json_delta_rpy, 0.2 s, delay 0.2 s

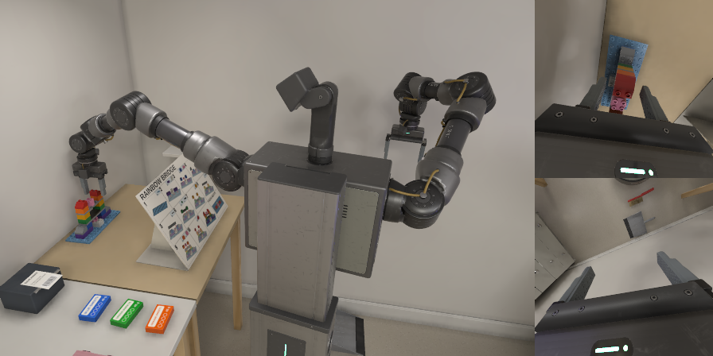R 563 -205 277, 0 0 -100, 0 100 0, 110. L 114 880 130, 0 0 -100, 21 -98 0, 60. Base. Camera -829 -187 833, 84 32 -45, 36 -93 1

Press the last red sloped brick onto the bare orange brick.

{"left": {"position": {"x": 0.0, "y": -7.4, "z": 29.7}}}
